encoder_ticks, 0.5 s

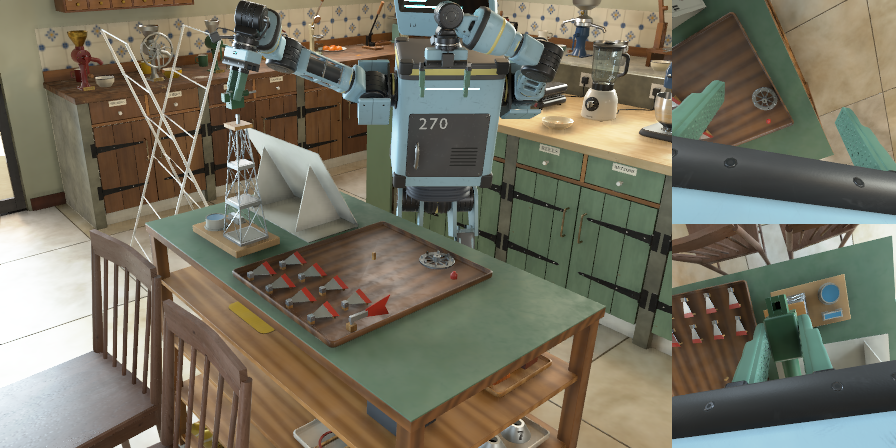R joints 153 61 -119 59 -92 102 -140, 460 -638 1322, 22 -25 -94, -77 -64 0, 28. L joints 125 -2 -69 77 -70 113 -93, 361 -65 1306, 0 0 -100, 0 100 0, 110. Torso joints 501. Base. Camera 2186 -344 1692, -92 -1 -40, -1 100 -1
3785,2739,690,2717,1001,3203,455,28,3466,2025,1260,2923,1249,3336,994,110,501,0,0,2048

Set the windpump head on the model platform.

3781,2766,688,2771,990,3190,476,0,3466,2025,1260,2923,1249,3336,994,110,501,0,0,2048
